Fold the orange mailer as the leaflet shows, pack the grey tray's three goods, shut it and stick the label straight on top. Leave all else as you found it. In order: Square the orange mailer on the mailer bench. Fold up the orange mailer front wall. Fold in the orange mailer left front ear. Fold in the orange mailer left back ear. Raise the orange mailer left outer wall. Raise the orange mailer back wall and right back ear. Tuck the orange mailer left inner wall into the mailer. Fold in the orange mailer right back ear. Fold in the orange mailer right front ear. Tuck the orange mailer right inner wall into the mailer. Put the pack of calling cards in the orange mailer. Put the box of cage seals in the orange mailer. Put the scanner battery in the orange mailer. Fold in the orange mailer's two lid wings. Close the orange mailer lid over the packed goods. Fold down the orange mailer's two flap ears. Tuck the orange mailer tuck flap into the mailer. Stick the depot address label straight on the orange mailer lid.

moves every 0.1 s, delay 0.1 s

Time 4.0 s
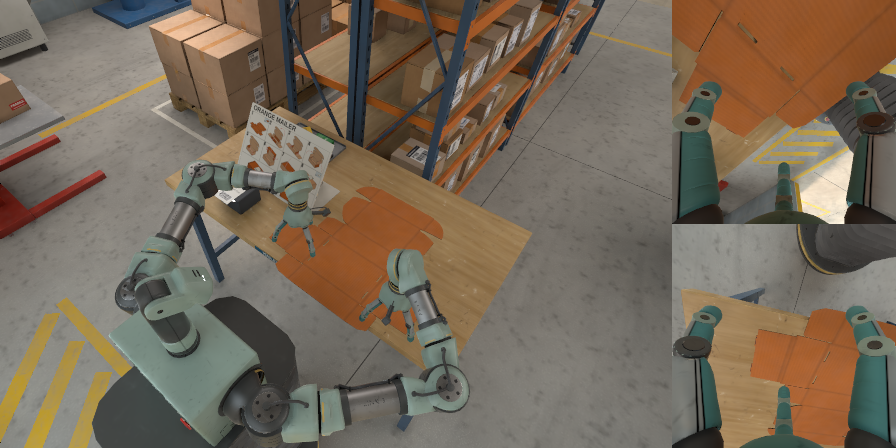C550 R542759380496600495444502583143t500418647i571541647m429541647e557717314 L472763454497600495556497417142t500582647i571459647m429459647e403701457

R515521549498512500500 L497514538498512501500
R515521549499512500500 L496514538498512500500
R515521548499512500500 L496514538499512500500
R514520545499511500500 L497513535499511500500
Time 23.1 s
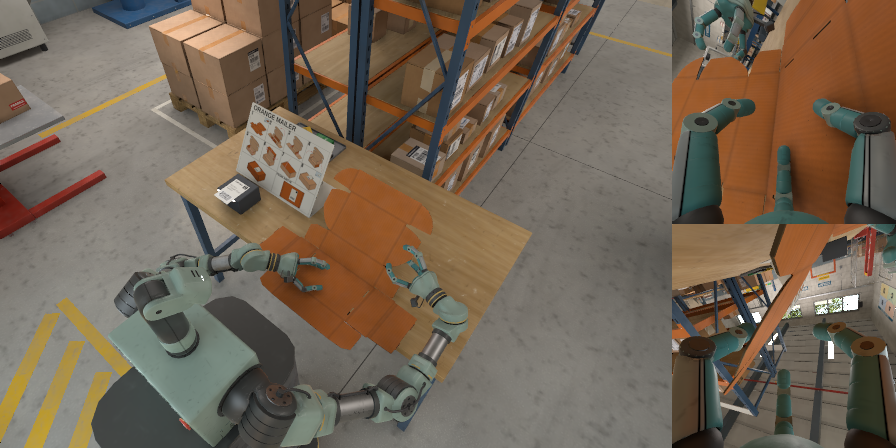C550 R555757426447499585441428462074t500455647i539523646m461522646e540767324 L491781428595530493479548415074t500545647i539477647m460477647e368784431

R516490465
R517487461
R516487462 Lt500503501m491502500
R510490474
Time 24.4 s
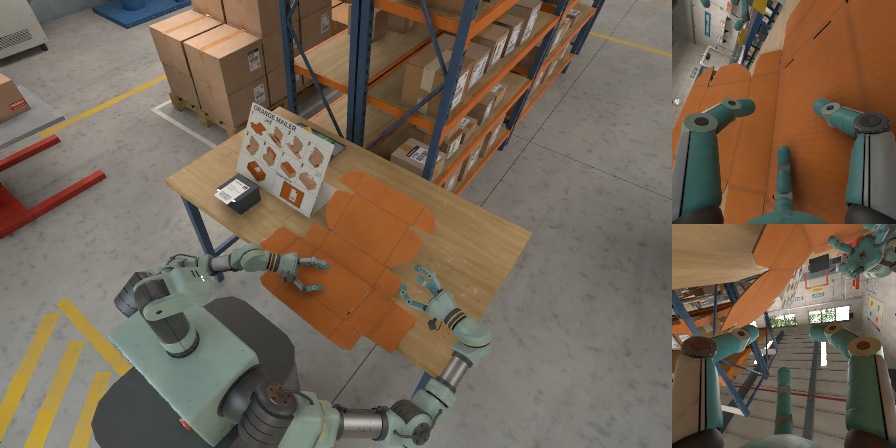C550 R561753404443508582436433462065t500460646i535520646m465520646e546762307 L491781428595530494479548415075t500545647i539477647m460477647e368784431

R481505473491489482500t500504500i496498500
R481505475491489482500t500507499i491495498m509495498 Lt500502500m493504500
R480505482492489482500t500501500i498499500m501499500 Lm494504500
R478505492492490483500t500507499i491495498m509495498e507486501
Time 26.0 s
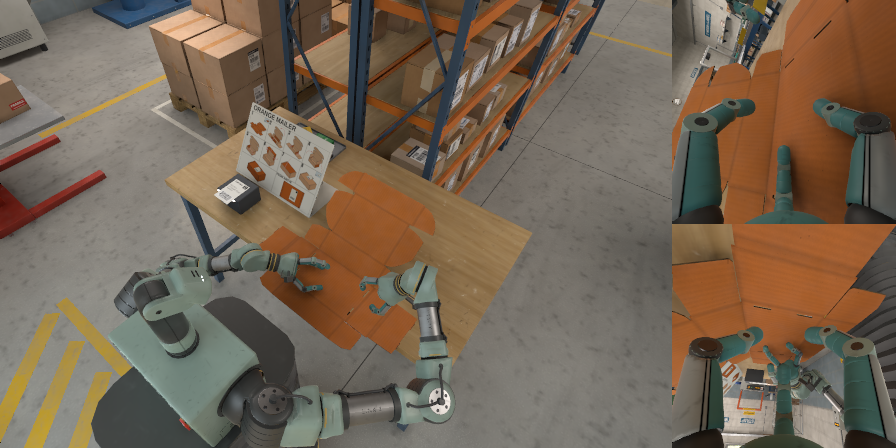C550 R530765399459587528421481442055t500465647i530518646m469518647e555738315 L491781428595530494479548415074t500545647i539477647m461477647e368784431

R476512525492489482500
R476513528492489482500
R476513528491490482500
R476513528491490482500
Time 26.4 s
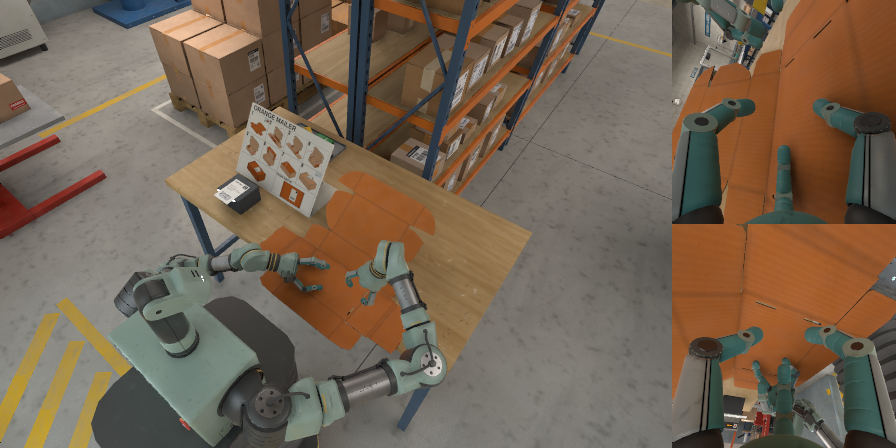C550 R522770408477596514427492433055t500465647i530518646m469518647e552732331 L491781428595530494479548415074t500545646i539477647m461477647e368784431

R476513528492490482500
R477515527492491483500
R483523525495494489500
R490530521498497495500
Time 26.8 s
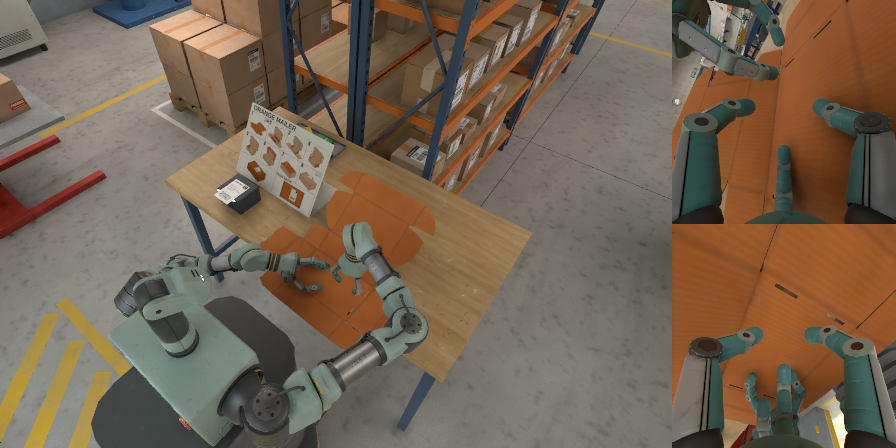C550 R514776418498600501434499425055t500465647i530518646m469518647e543725351 L491781428595530494479548415074t500545646i539477647m461478647e368784431

R497528513500499499500
R500520506
R501514501 Li501501500
R500512500e497513501
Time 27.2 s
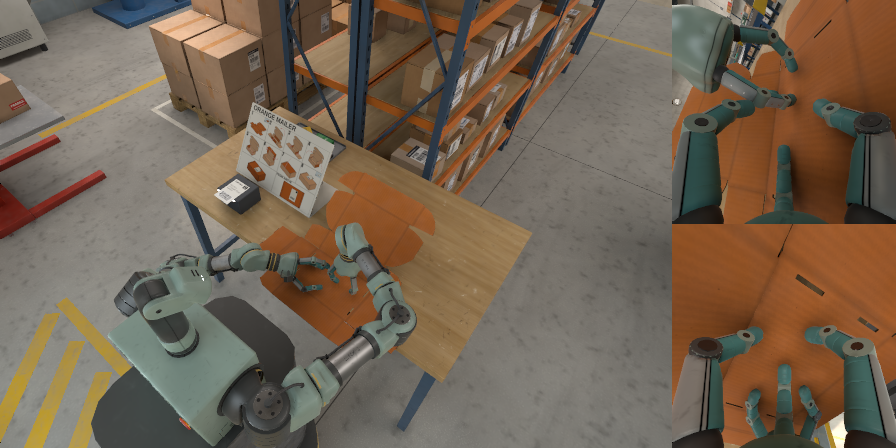C550 R513785423500600500436500423055t500465647i531518646m470518647e538729357 L491781428595530493479548415073t500545646i538477646m462478647e368784431

R500510499 Lm493504499
hold
Rm498499501 Li502502500
R500510499 Lt500502501
Rt500499500
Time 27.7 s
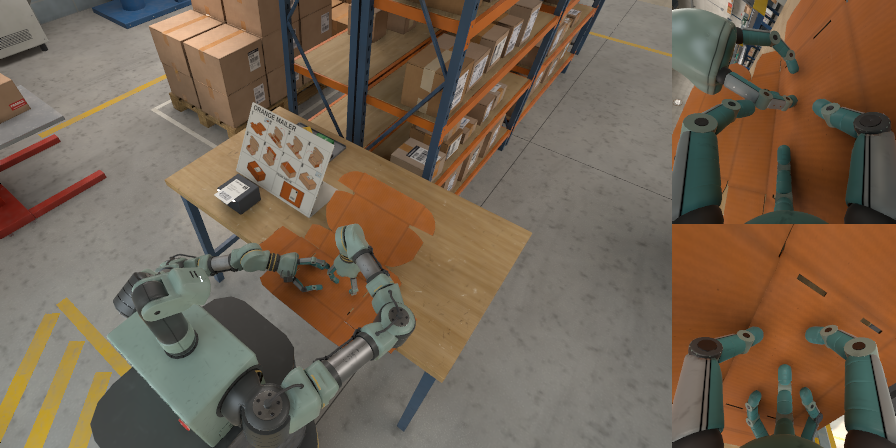C550 R513785423500600501436500424056t500465646i531518646m470519646e538730357 L491781428595530493479549415073t500545647i538477646m462478646e368784431

Ri500499501 L499503498
L496494498
Ri500499502 L491484497498500501500m492504500
Rm497498502 L481480490492501502500t500500499
L471481482486502502500m501498500
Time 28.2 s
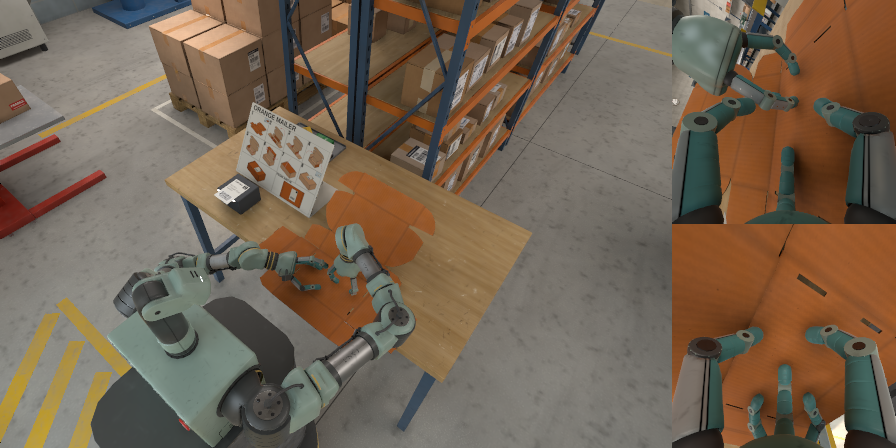C550 R513785423500600500435500424056t500465646i531518646m470519646e538730357 L489778428595531493478547414077t500546647i540479646m455482646e367783432

Rt500499501 L465486475481503503500i499499500m505496500
Rm496498502 L465487474480503503500t500499500m506496500
Ri499500502 L468489474479503503500
L472490473479504503500
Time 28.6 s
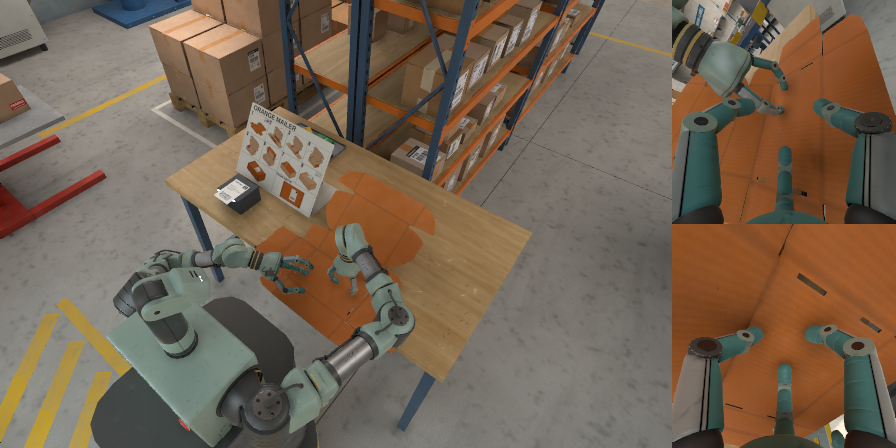C550 R513785423500600500436500424055t500464647i531518646m471518646e537730358 L478773420593532484474528408075t500546646i539478646m459478646e357779432

Rm495498502 L479494472480504503500
Rm495498501 L486496472480504503500e492505490
Rm494498501 L491499471480504504500
L492499471480504504500
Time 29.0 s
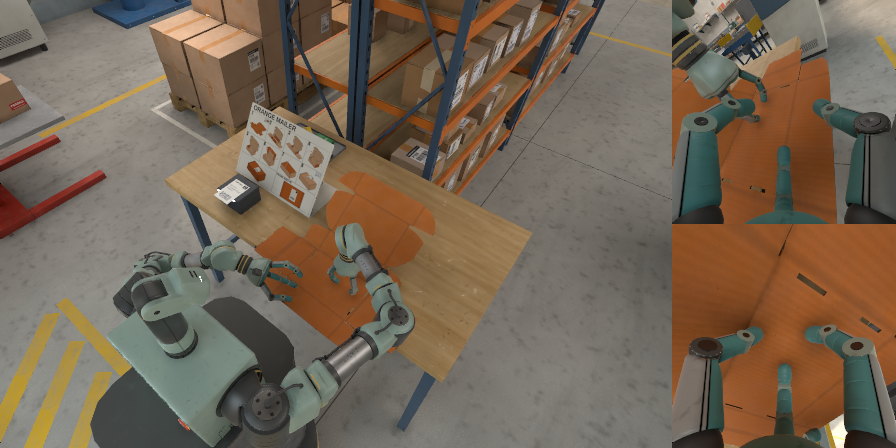C550 R513785423500600500436500423055t500464647i531518647m470518647e537730358 L469771409591530470469499405074t500545646i539478646m461477646e350778429

L492499471480503503500
Rm494499501 L492499471480503503500
Rt500499500 L492499471480503503500
L493500472480504503500
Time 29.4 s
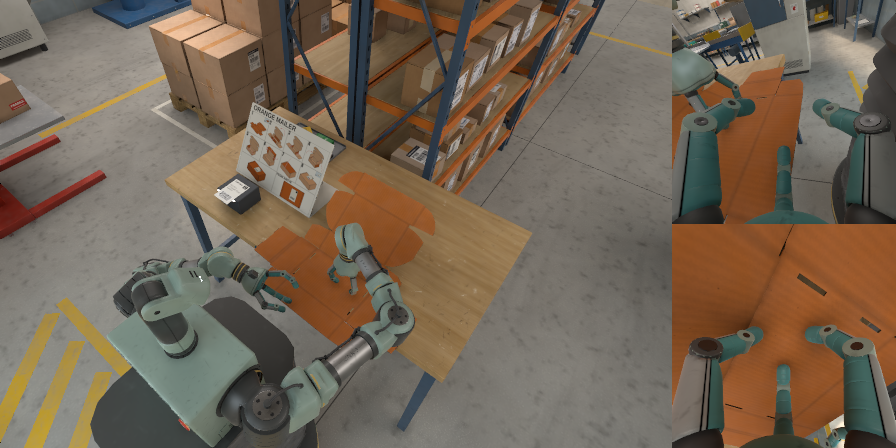C550 R513785423500600500436500423056t500464647i531518647m469517646e537730358 L465771398588525459466473410074t500545646i539478646m461477646e349782425

Ri499500501 L494504473481503503500
L496512476484503503500
Rm497500502 L500529484490502502500
L505542495496500501500
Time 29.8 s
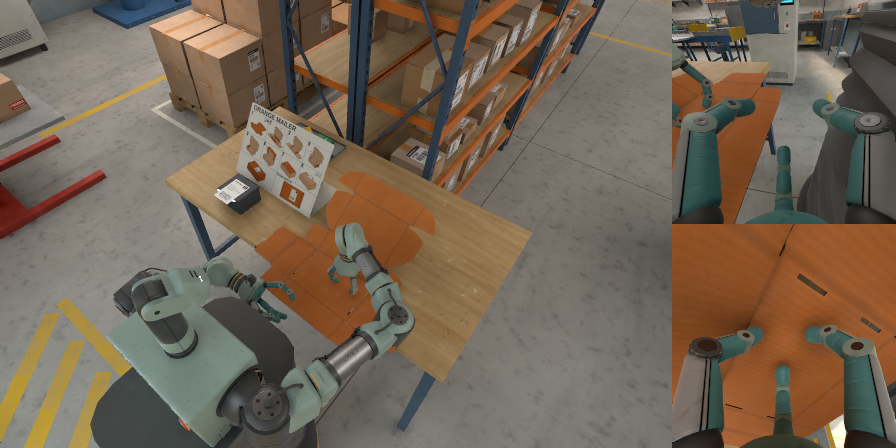C550 R513785423500600499436500423057t500465647i531518647m467517646e537730358 L463773388585518451464452420074t500545646i539478646m461477646e347786418

Rm498501502 L512536508499493500500
L518519520500487500500
Rm498501502 L523504526500483500500
L524493528500484500500e521516486
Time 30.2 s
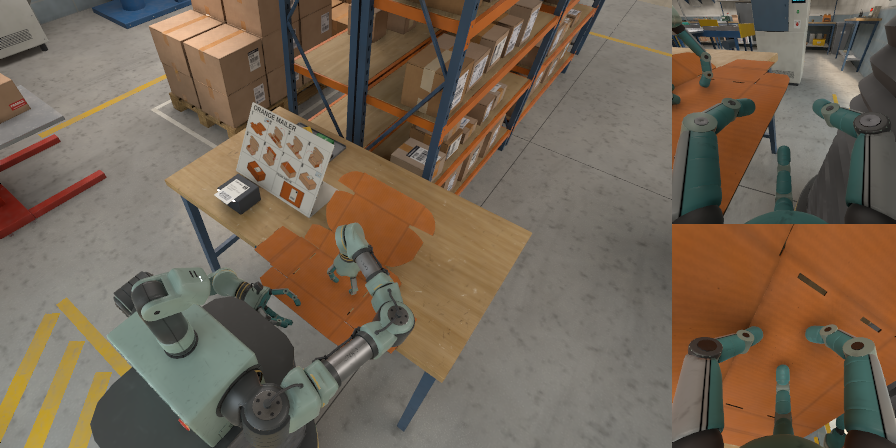C550 R513785423500600500436500423057t500464647i532518647m468517647e537730358 L466784391589517457470451419074t500545646i539478646m461477646e346790411

Ri498500501m499502502 L519473521500489500500e525511498
Rm499502501 L513454515e529503515
L514446517501498500500e535495531
L520450525503500499500e540490538
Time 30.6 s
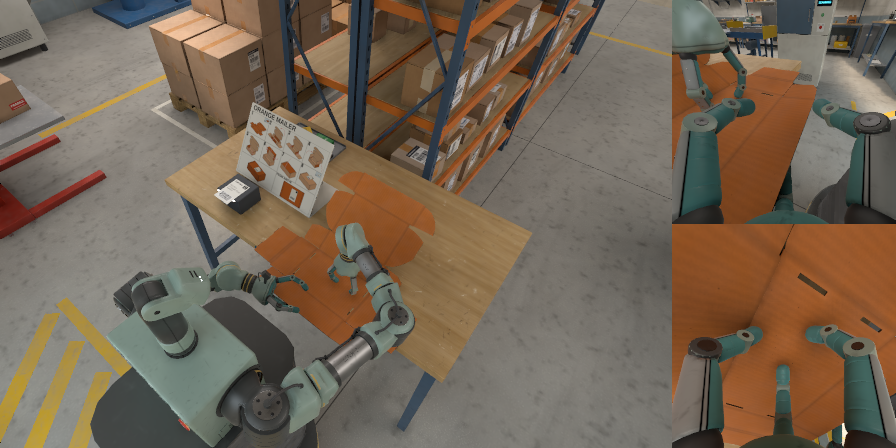C550 R513785423500600500436499424057t500464647i532518647m468517647e537730358 L474774400594517470482450415078t500545646i539477646m455476646e355794410

Rt500501500m500502501 L526463529509501497500m510501500
L528478530516503495500m512502500
Ri497500501m500503502 L525493524521503493500m512501500
Ri497499501 L520502519523504493500m513501500
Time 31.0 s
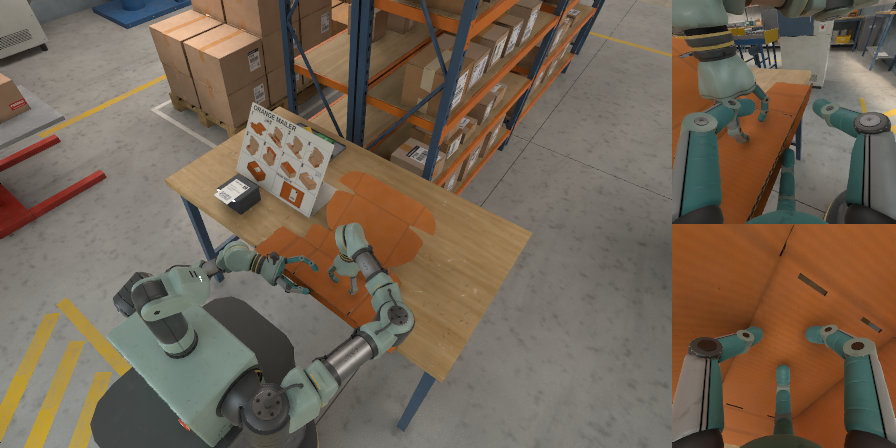C550 R513785423500600500435500424057t500464647i532518647m468517647e537730358 L483763409594518470479461410077t500545646i539477646m454481646e367790423

L516510514523504493500m512498500
Rm501503501 L514514512522504493500m508495500
Ri497499500 L510514509517503494500m505493501
L507511506512502496500m502490501
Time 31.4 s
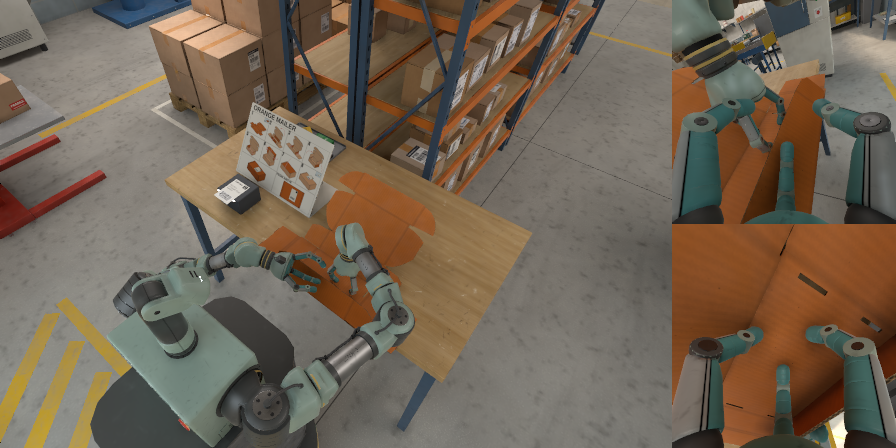C550 R513785423500600500435500424057t500465647i532518647m468517647e537730358 L488766414594517470472488405068t500545646i539477646m466485646e370786428

Ri496499500 L504509504508501497500m500489501
Rm502504501 L504508504507501498500m496486501
Rt500499500 L505507504m493485501
L504505503m490485501
